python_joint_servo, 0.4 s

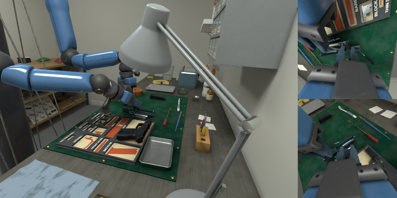R joints -29 10 75 40 -41 -51, 533 145 86, 42 71 -56, 86 -51 0, 19. L joints -2 2 100 3 -96 -116, 471 191 74, 10 -6 -99, -88 47 -11, 18. Torso joints 845. Base. Camera 765 -539 374, -23 91 -34, 96 26 5
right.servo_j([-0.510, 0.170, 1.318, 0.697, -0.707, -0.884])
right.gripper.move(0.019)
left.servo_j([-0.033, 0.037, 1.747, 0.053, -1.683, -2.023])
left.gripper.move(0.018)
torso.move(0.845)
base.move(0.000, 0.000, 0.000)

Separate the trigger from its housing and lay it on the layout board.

right.servo_j([-0.483, 0.153, 1.338, 0.733, -0.723, -0.919])
right.gripper.move(0.000)
left.servo_j([-0.034, 0.037, 1.747, 0.052, -1.683, -2.022])
left.gripper.move(0.000)
